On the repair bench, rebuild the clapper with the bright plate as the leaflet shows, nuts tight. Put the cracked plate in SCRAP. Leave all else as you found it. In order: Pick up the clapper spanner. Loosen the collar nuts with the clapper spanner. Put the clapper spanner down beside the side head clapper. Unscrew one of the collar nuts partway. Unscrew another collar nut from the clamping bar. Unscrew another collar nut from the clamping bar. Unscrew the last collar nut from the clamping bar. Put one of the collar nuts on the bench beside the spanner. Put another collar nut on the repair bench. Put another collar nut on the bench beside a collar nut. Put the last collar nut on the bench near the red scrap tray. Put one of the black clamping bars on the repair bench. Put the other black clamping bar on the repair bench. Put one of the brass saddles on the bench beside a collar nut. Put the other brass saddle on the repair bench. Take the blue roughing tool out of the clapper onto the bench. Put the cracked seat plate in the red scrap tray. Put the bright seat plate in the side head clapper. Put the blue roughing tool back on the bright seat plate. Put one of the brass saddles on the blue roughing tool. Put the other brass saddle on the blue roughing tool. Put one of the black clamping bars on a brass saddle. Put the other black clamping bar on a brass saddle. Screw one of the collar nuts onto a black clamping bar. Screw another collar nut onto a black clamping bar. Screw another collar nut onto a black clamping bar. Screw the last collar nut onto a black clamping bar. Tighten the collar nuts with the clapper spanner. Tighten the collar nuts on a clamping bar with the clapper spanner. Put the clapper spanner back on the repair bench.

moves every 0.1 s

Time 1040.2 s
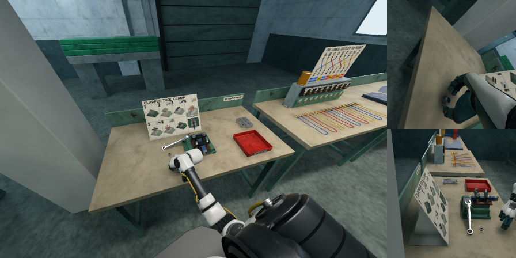C540 R478673355505597523403500523036t515522624i524577625m506571625r490541563l479539558e530635270

R502468503i500496501r500500502
R506457508i500495500r500500502
R510452512500501500500r500500502
R514450517i500498500
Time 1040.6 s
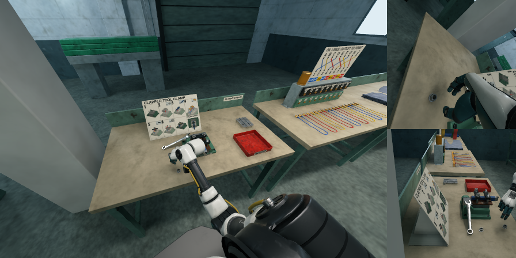C540 R481657359505597523403500523034t515523624i524572625m506571625r490541565l479539559e532634275

R516448520500501500500r500500501
R519450523500501500500
R521452525500502500500
R523457528
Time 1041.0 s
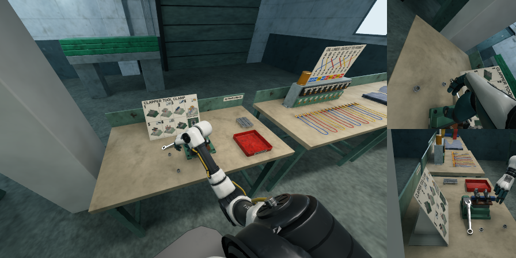C540 R488639369506597523403500525033t515522625i524571626m506571625r490541566l479539559e539629289

R526463531500502500500
R529474535500502500500
R532487538500503500500
R533500539500503500500
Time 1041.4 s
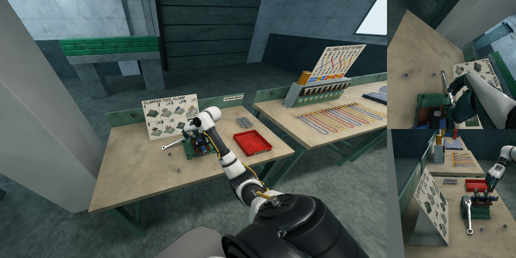C540 R500630383506597523404500528033t515522625i524571626m506571625r490541566l479539559e550619303

R534509540501503500500
R533513540501502500500
R533512540501502500500
R529507535501502500500
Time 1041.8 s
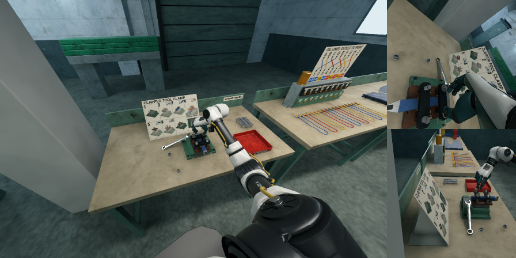C540 R513636399507597522405500531033t515522625i524571626m506571625r490541566l479539559e555611310

R523503526
R513500515501501500500
R506498506
hold
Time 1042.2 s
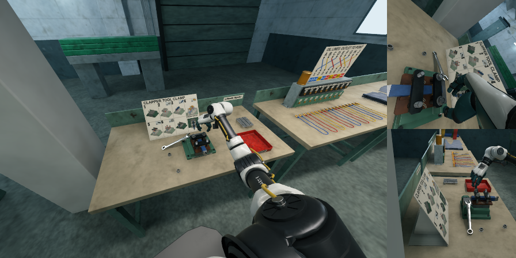C540 R518636405507597523405500532033t515522625i524571626m506571625r490541566l479539559e554607313

hold
hold
hold
R499503498
R499507498
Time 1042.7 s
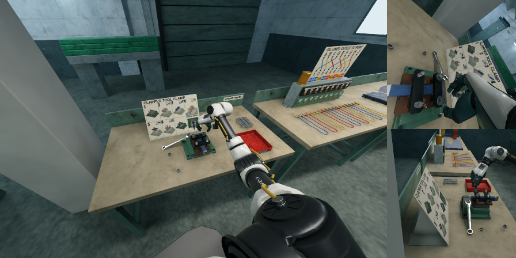C540 R518637405507597523405500532033t515522625i524571626m506571625r490541566l479539559e554607313

R499512497
R500513497500500499500
R500511497
R500506499
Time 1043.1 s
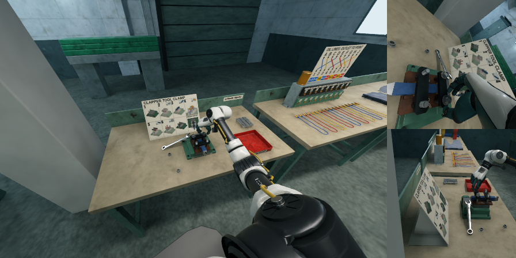C540 R518643405508597523405500532033t515522625i524571626m506571625r490541566l479539559e554609312

R499502499
hold
R499498498
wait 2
Rt500505500i500494500m500495500
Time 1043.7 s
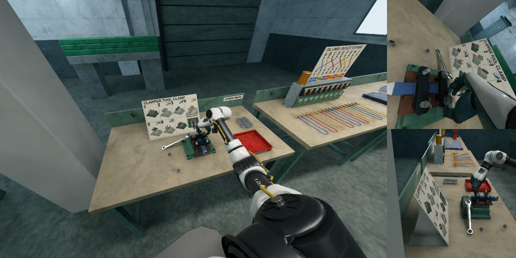C540 R518643405508597523405500532033t515522625i524571626m506571625r490541566l479539559e554609312

hold
Rt500505500i500494500m500495500
Rt500505500i500494500m500495500
Rt500505500i500494500m500495500
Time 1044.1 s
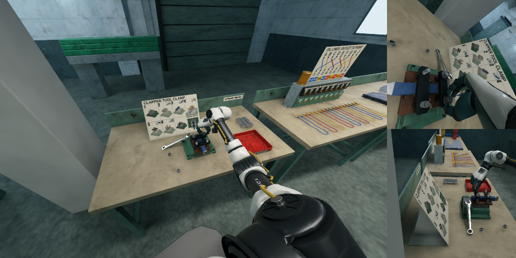C540 R518643405508597523405500532021t515528625i524563626m506565625r490541566l479539559e554609312

Rt500505500i500494500m500495500
Rt500499500i500499499m500495500
Rt500499500m500495500
Rt501506499i499496499m500499500
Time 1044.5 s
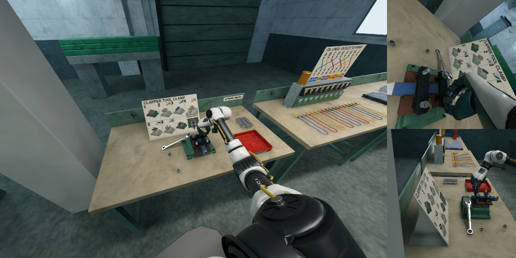C540 R518643405508597523405500532017t515529625i524561625m506560626r490541566l479539559e554609312

Rt501512497i499493499m500498498r500500499l500501499
Rt501513497i499493499m500498498r500500497l500500497
Rt501513497i499493498m500496498l501500497
Rt502513497i499492498m500495498r500500497l501501497
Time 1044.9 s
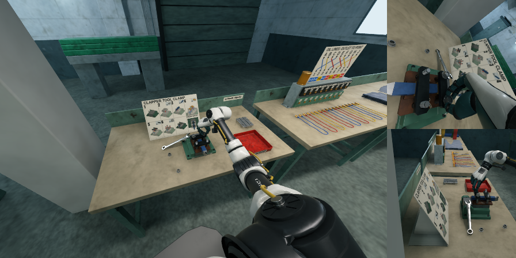C540 R518643405508597523405500532013t514532625i524560626m506560625r490541563l479539557e554609312

Ri499491497r500500497l501501498
Rt503513496l500500498
R500497498r500500497l500500498
R500494498l500500498
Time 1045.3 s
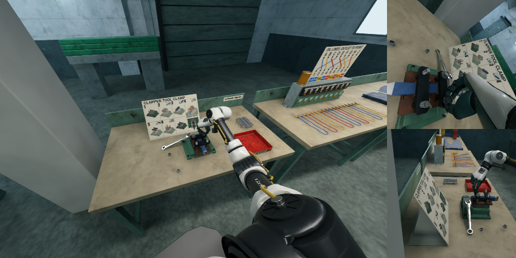C540 R518643405508597523405500532012t514532625i525559626m506560625r490540560l479540554e554609312

R499491498t503514496i497492497r500501497l500501498
R499487498i497491497m500495498
R498483498t504514496l500501499
R491482493r499501499l500501499
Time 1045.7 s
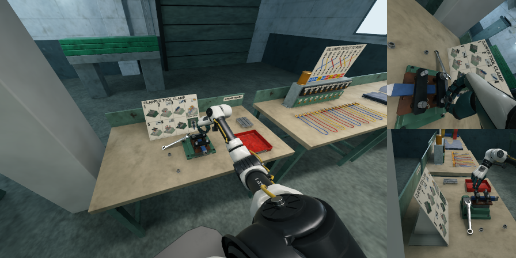C540 R518639405508597523405500532012t514532625i524560626m506560625r490541557l479541552e554608313

R480484485500499500500t504512496i498491497r499501499
R467486476500498500500m499496498l500501499
R458486470500497500500r500501499
R454485467500497500500
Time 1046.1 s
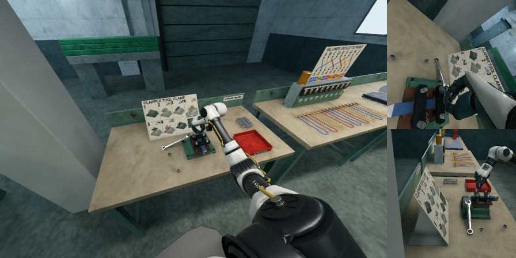C540 R509635399508597523405500531012t515532624i524560626m506559625r490542556l478542551e550612310

R453486466
R454491467500498500500
R455500468500497500500t502514496i498490497
R458513470t502515495i498489496m500496498
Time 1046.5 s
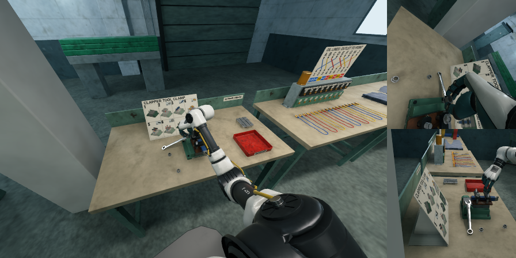C540 R489631385507597524404500527012t515532624i524560626m505559624r490543556l478542551e536619304

R462526472500498499500t503516495
R466537475499498499500
R469543477500498500500
R472548479500498500500
